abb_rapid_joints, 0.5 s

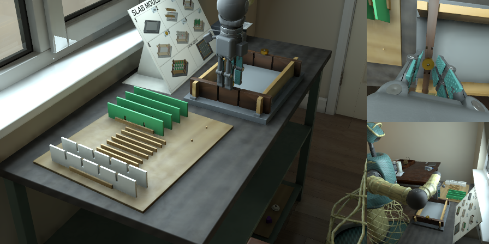R joints 94 37 80 118 90 83 -72, 619 -44 102, -1 -1 -100, -46 -89 1, 34. Torso joints 588. Camera 451 1269 754, 20 -83 -52, -97 -23 0
MoveAbsJ [94.1,36.9,80.2,117.7,89.9,82.7,-71.9], vmax, fine, tool0;
g_MoveTo 33.6;
Set_torso [588.1];

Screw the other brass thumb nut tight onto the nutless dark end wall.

MoveAbsJ [93.7,37.1,80.1,117.9,89.4,82.2,-130.7], vmax, fine, tool0;
g_MoveTo 29.6;
Set_torso [592.3];
